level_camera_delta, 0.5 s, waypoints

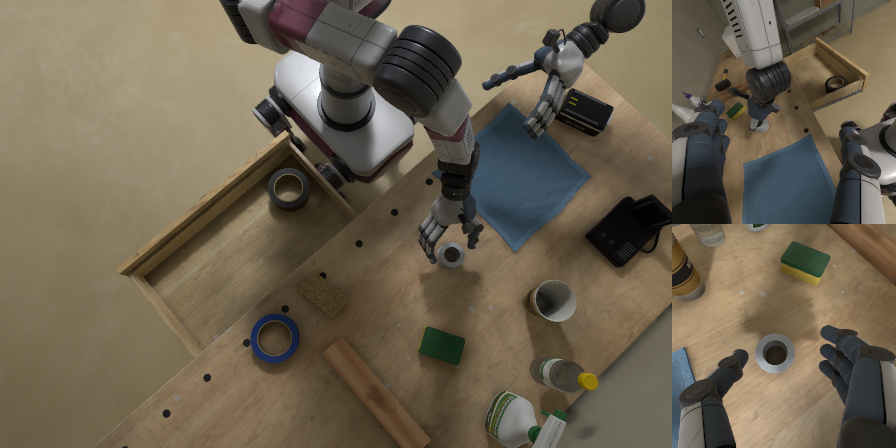R 251 1068 166, 6 74 -67, -98 -10 -20, 84, tips 0 -52 145, 23 49 147, 0 50 147, -23 50 147. L 340 871 423, -70 46 -55, -38 42 83, 126, tips 0 76 145, 23 -74 147, 0 -74 147, -23 -74 147. Camera 1306, -1 98 20, 100 1 0

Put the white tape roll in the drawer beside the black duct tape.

R512527492500506500499t500502500i500499500m500499500r500498500 L500500500
